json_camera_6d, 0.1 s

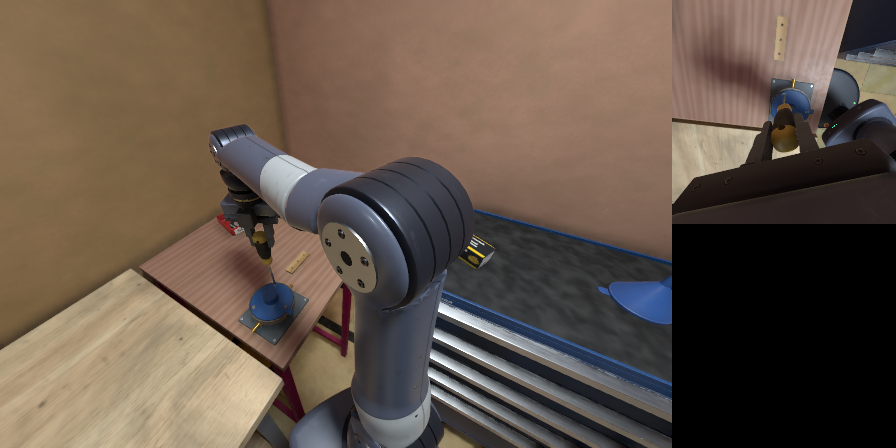R -173 39 552, 0 76 64, 100 6 -8, 31. Base. Camera 612, 0 -77 -64
{"arm": {"position": [-0.173, 0.039, 0.552], "rotation": [0.097, -0.642, 0.760, 0.995, 0.061, -0.076], "gripper": 0.031}, "base": [0.000, 0.000, 0.000]}

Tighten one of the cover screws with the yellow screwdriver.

{"arm": {"position": [-0.173, 0.034, 0.549], "rotation": [0.095, -0.643, 0.760, 0.995, 0.058, -0.075], "gripper": 0.021}, "base": [0.000, 0.000, 0.000]}
